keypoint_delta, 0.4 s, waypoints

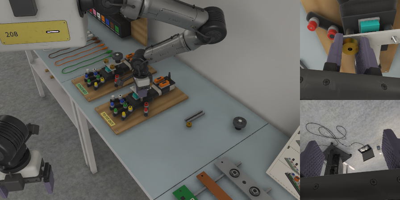R -295 622 386, 0 100 0, 99 0 12, 94. L -43 863 1016, 0 100 0, -30 0 95, 24. Base. Camera 958, 0 67 74, 100 1 0

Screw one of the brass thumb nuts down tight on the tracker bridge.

L500500500492500514508500487 B500500500
